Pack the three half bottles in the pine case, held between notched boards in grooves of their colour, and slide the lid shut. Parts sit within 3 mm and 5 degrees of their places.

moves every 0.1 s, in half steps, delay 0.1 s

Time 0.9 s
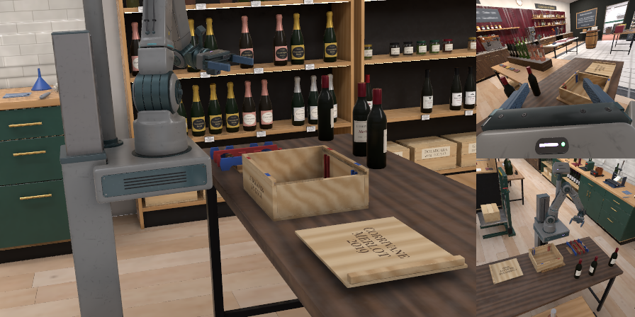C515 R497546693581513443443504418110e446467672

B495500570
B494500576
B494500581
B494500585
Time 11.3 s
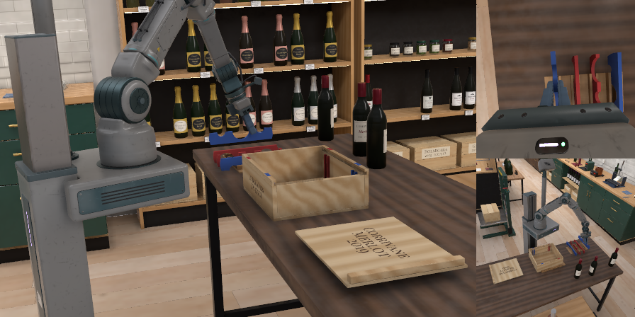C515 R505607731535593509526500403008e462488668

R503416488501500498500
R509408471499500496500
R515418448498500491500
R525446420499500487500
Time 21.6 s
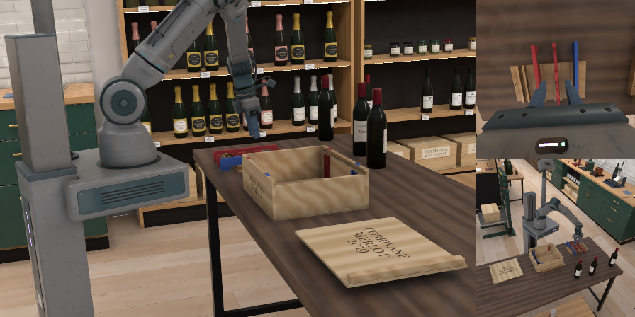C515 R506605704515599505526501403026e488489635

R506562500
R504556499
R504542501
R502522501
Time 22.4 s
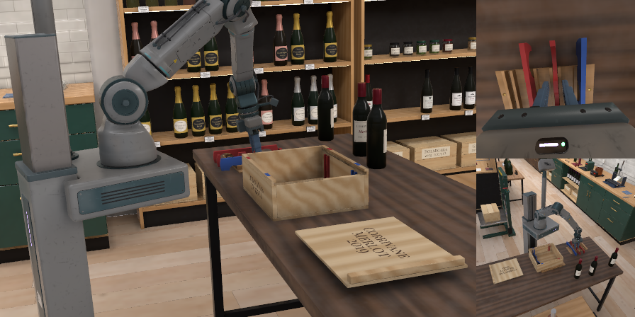C515 R508619704515599505525501403026e493497640

hold
hold
R500498500
R500488500
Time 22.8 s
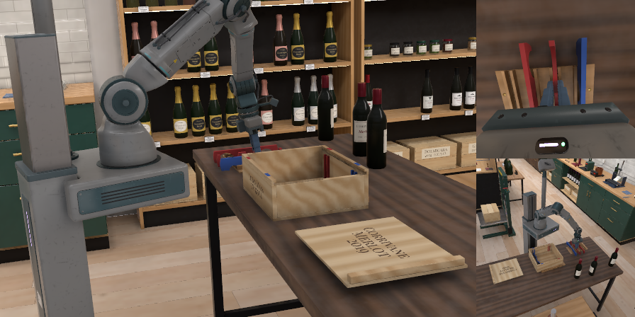C515 R508620704515599505526501403008e493497640

R500476500
R500456500
R500444500
R500448500
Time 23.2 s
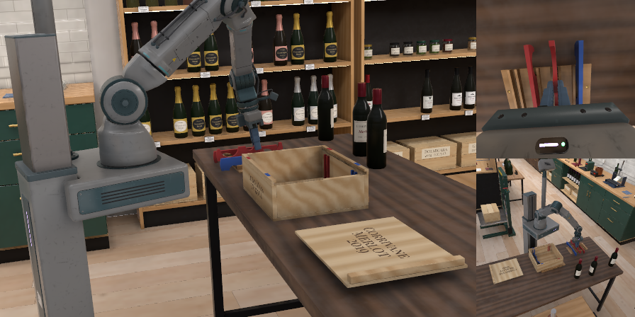C515 R508613704515599505526501403008e492495638

R500466500
R500484500
hold
hold
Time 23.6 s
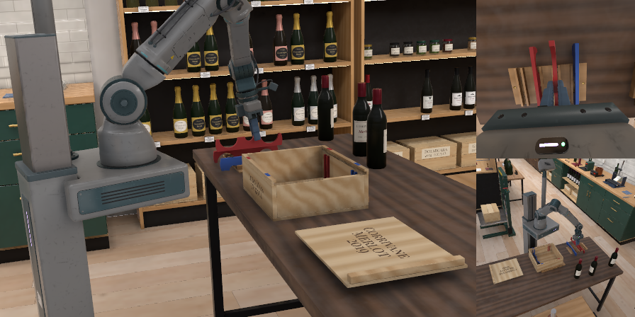C515 R508607704515599505526501403008e489491635

hold
R500486500
R501468498
R503438495
R505422487
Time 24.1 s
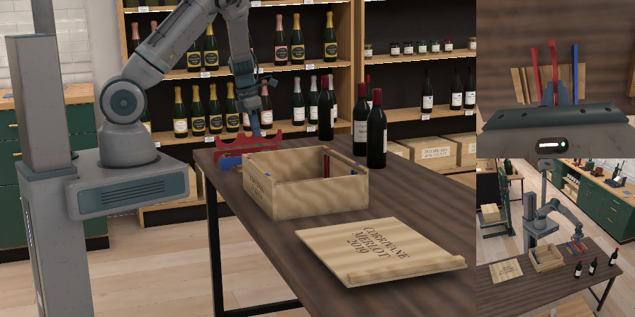C515 R508603704515599505526501403008e488489634

R508428475
R514450460
R525474436e488482443
R533488413
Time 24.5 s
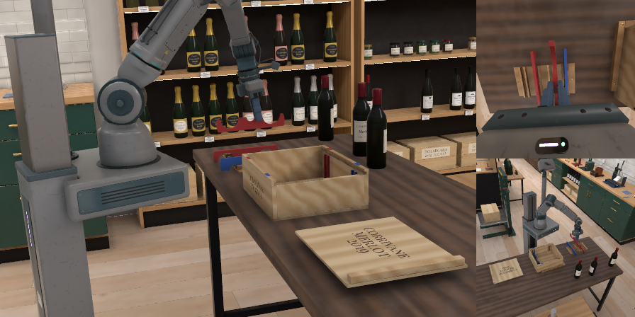C515 R511590698515599505526501403008e483482626

R541496391
R546496378
R548496372
R548496372
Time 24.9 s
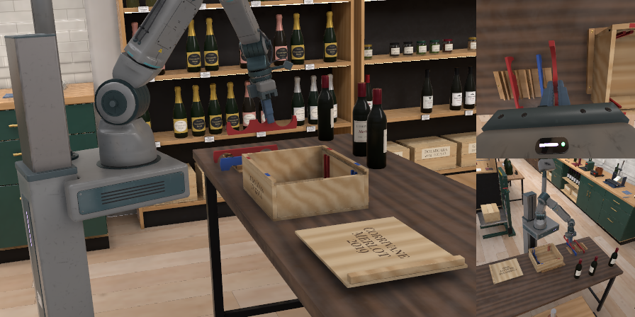C515 R519588676515599506526502403008e479478610

R548496372
R547496374e479502420
R545494383
R539496398500502500500
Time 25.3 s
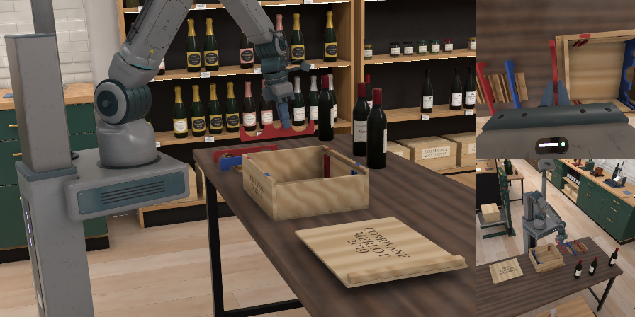C515 R529587650515599506526502403008e474477594

R529506427
R519518449
R511528474
R503530490
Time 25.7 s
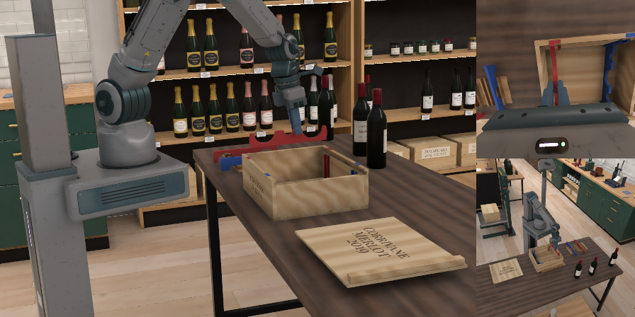C515 R535589635515599506525502403008e472479584

R500520500
R500506500
hold
hold
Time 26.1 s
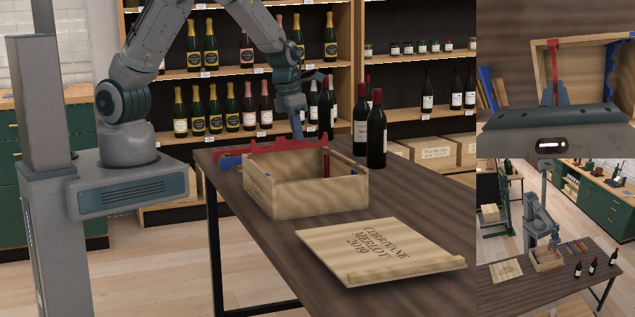C515 R535593635515599506525502403008e475481584

R498510501
R498520501
R499528502499500502500
R500528500
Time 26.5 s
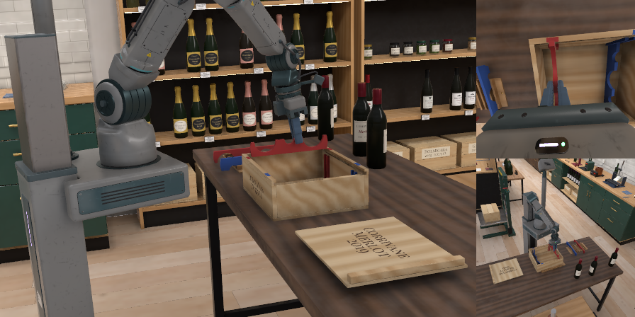C515 R535595635515599506525502403008e475481584

R500530500
R500530500
R500536500
R500542500
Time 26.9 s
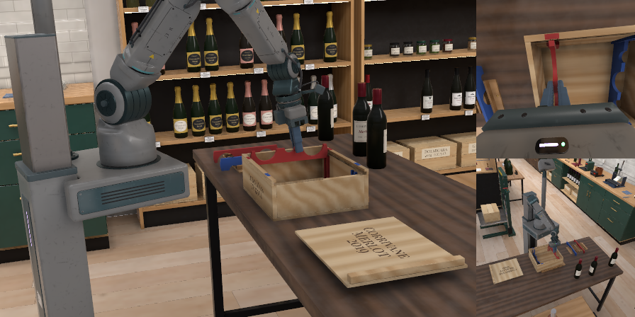C515 R535602635514599506525502403008e480484585

R498548499
R500552500
R500552500
R500548500
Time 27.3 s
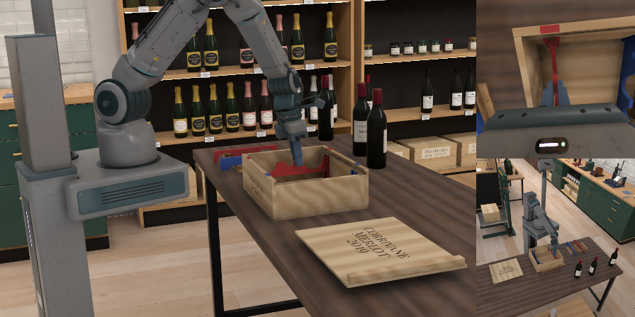C515 R535612635514599506525502403008e485488587

R498536499
R498522499
R500510500
R500502500
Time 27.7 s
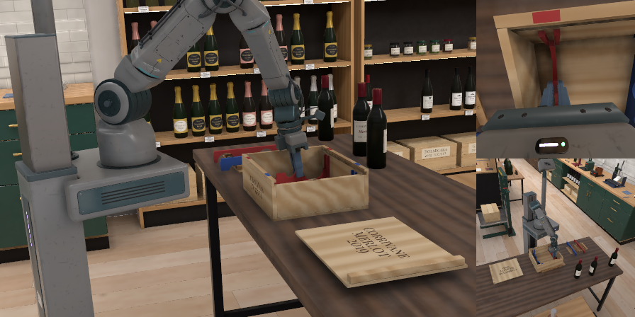C515 R535619635514599506525502403008e490491589

hold
hold
R500502500500500500522
hold
hold
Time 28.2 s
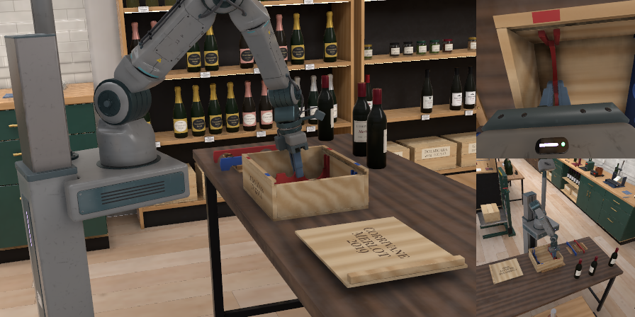C515 R535619635514599506525502403022e490492589

hold
R499492502
R500480500
R500456500
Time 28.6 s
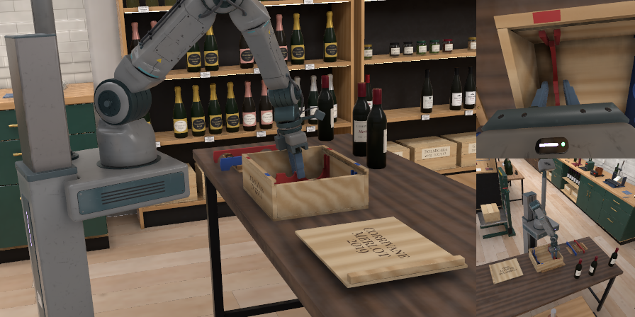C515 R535618635514599506525502403030e490491589

R501432498
R500412500e450464479
R500404500e443462479
R502404509501500498540e445464488
